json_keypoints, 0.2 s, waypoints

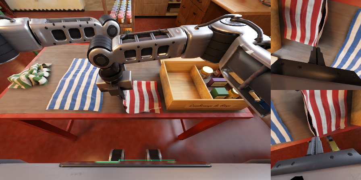R 331 54 906, 0 -13 -99, 1 -99 13, 2. L 473 59 903, 0 -13 -99, 0 99 -13, 2. Base. Head 0 54. Camera 113 0 1258, 58 0 -81, 0 -100 0
{"right": {"points": [331.0, 69.8, 1025.4, 331.2, 65.3, 904.9, 331.3, 43.0, 907.9]}, "left": {"points": [473.3, 75.1, 1022.1, 473.0, 70.0, 901.7, 473.0, 48.2, 904.7]}, "base": [0.0, 0.0, 0.000], "head": [0.000, 0.948]}

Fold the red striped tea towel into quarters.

{"right": {"points": [331.1, 48.7, 1034.5, 331.3, 43.7, 914.0, 331.4, 20.6, 917.2]}, "left": {"points": [473.3, 54.4, 1032.9, 473.0, 49.2, 912.4, 473.0, 26.0, 915.7]}, "base": [0.1, 0.0, 0.000], "head": [0.001, 0.946]}
